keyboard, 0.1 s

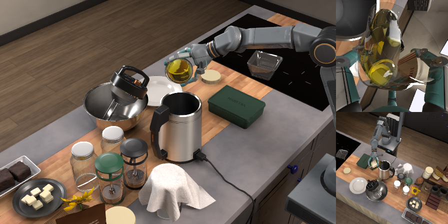R 35 930 1410, -82 56 15, -45 -78 44, 103, tips 0 -70 146, 45 28 145, -48 28 147. Camera 1235, 1 63 78, 100 -1 0

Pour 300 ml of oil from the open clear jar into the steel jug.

> a2 s1 i2 q1 l1 x15
